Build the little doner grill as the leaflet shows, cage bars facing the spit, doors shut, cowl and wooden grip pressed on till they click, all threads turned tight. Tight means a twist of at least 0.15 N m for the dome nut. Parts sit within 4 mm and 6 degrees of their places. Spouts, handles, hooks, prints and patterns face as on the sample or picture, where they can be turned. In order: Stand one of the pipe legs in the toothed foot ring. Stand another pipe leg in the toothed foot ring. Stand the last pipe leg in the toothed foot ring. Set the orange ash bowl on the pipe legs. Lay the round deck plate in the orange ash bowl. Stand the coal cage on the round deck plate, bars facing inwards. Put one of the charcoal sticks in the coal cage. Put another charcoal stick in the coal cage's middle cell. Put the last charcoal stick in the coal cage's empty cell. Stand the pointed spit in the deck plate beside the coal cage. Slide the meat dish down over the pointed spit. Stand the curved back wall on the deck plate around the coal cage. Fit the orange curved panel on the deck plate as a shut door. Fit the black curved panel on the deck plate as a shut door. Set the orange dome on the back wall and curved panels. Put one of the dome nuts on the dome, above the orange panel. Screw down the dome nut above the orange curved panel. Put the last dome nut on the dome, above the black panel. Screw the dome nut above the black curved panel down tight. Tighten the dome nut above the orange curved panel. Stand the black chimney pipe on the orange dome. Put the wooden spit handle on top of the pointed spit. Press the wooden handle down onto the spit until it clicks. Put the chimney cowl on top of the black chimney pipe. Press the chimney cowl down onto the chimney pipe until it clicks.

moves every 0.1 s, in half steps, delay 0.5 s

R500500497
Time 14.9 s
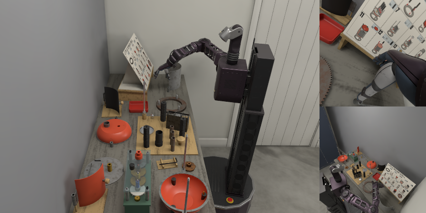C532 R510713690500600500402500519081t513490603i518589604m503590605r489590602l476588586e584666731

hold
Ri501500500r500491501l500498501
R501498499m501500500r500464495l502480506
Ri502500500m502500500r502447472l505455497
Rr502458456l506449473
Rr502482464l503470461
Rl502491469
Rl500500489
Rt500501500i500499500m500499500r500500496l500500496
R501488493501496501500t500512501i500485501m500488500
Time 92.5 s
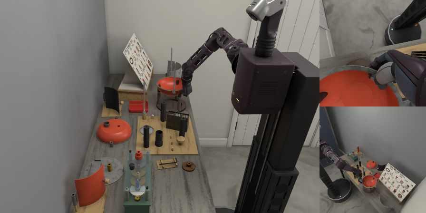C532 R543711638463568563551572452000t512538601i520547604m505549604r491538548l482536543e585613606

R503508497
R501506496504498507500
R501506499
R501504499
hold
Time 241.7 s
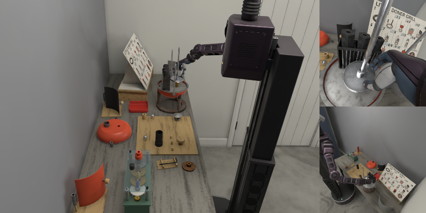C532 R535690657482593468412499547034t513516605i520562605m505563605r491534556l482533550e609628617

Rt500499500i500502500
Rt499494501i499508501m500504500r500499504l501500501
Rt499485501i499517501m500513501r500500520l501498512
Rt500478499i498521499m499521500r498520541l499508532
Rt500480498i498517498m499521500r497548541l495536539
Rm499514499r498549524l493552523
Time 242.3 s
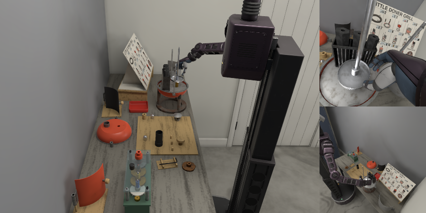C532 R537689660482593468412499547034t513516605i520562605m505563605r491534556l482533550e608628618

Ri499504499r500535505l496542504
Rr501517498l499521495
Rl500509496
R500488497t500516501i500488501m500488500r500491499l500491503
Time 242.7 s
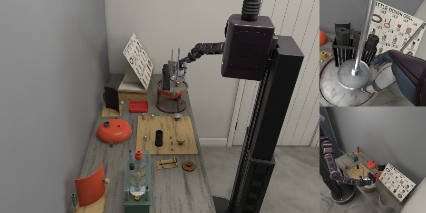C532 R537689660482593468412499547063t512502606i519580606m505576606r491535579l483531565e608628618

R499470499l500491504
R499444499t500513500i500488500m500489499r500489500e521462516
R500420497t500511500i500489500m500489500r500489500l501487501
R500400497t500514500i500488500m500488500r500488500l501486501
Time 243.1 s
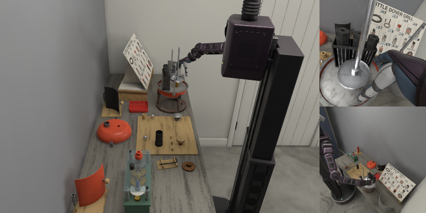C532 R537689660482593469412499547081t512490603i518589604m504590605r489587603l477583588e608628618

R500390497t500514500i500488500m500488500r500489500l500489500
R499386496t500511500i500488500m500488500r500488500l500492500
R499384496t500503500i500495500m500489500r500489500l500496500
R497394497499498499500t500503500i500494500m500495500r500494500l500496500
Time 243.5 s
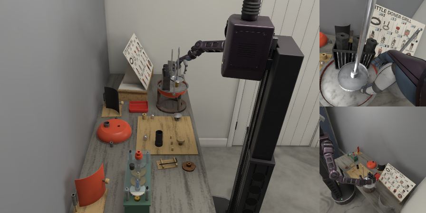C532 R537684660482593469412499547059t512505604i517576605m504578605r490578602l476577591e611624619

R496410499500492497500t501501500i500498500m499500500r500497500
R492430497503484494500t501506498i500495499m500500499
R482444496507472493500t500502500i500498500m500499500
R472454494508466491500t500505499i500497499m500497499
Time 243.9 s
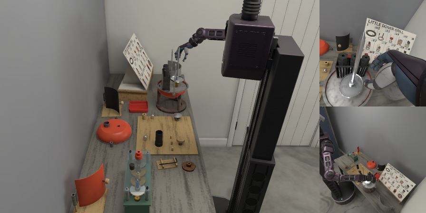C532 R537662660482593469412499547029t512520605i517561605m504563605r490563602l477561592e617612623

R459462493508462491500t501507498i500496499m500496499
R449468492508462491500t500498500i500501500m500499500
R441470489511462491500
R441474489511464491500
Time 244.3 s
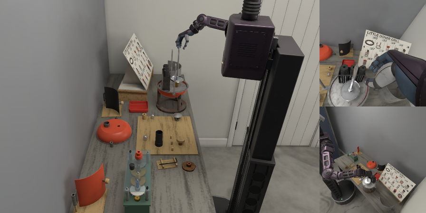C532 R537644660485594469409500542021t513523604i517556605m503558605r490556602l477558592e618606625

R441478489510466493500
R448482490510474496500e424428506
R460488492507482499500e448464499
R479494493503488500500
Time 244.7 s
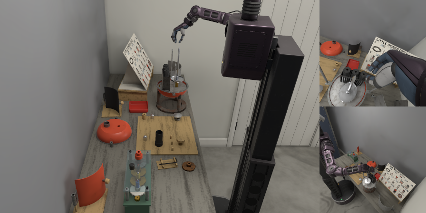C532 R530636659499596472402504518012t513529603i517552604m503555604r490556602l477557592e608596631

R493496496
hold
hold
hold
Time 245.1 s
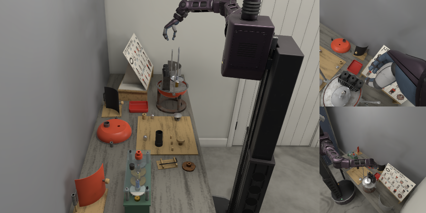C532 R518631658509598480400509495019t513524604i517555605m503555605r490556602l477557592e592578633

hold
R501498496
hold
hold
